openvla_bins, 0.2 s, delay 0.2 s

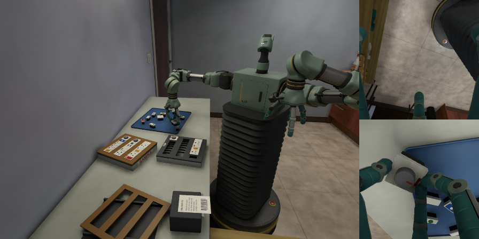R -39 -1 1311, 3 91 41, -56 -33 76, 28, tips 0 -48 148, 6 7 145, -6 7 145. L 432 17 800, 1 90 43, -70 -30 65, 142, tips 0 82 147, 71 -41 147, -71 -41 147. Base. Camera 658, -1 -90 -43

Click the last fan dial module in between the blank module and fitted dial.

136 140 105 127 102 116 25 128 128 128 128 128 128 128 128 128 128 128 128 128 128 128 255 128 128 128 128 128 128 128 128 128 128 128 128
